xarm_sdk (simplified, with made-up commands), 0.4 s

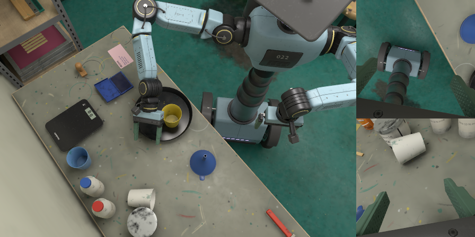R 469 -498 145, 80 0 -60, -14 -97 -19, 83. L 420 -40 303, 0 0 -100, 0 -100 0, 110. Camera 811 -337 1298, -36 -4 -93, -12 99 0
right.set_servo_cartesian([468.9, -498.5, 145.2, -162.5, -51.2, -21.9])
right.set_gripper_position(641)
left.set_servo_cartesian([419.8, -40.4, 303.0, 180.0, 0.0, 0.0])
left.set_gripper_position(850)

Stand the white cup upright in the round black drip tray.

right.set_servo_cartesian([508.1, -499.9, 138.9, -153.0, -47.5, -45.2])
left.set_servo_cartesian([419.8, -40.2, 303.0, 180.0, 0.0, 0.0])
